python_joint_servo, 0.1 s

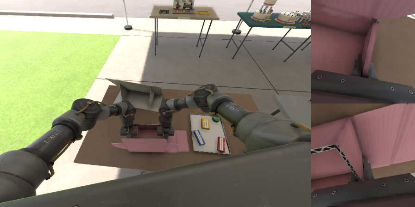R joints 61 10 -118 68 -58 8 -19, 361 -123 803, -42 8 -91, -18 -98 0, 6. L joints 63 -2 -124 51 -63 15 -42, 408 116 802, -39 7 -92, 19 98 0, 10. Torso joints 929. Base. Head -10 54. Camera 119 -13 1615, 58 -10 -81, -17 -98 0
right.servo_j([1.062, 0.173, -2.051, 1.191, -1.015, 0.143, -0.331])
right.gripper.move(0.006)
left.servo_j([1.092, -0.032, -2.172, 0.886, -1.101, 0.260, -0.738])
left.gripper.move(0.010)
torso.move(0.929)
base.move(0.000, 0.000, 0.000)
head.move(-0.175, 0.944)

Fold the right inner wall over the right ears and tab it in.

right.servo_j([1.104, 0.212, -2.019, 1.300, -1.049, 0.117, -0.276])
right.gripper.move(0.032)
left.servo_j([1.093, -0.046, -2.183, 0.860, -1.124, 0.299, -0.749])
left.gripper.move(0.000)
head.move(-0.173, 0.943)
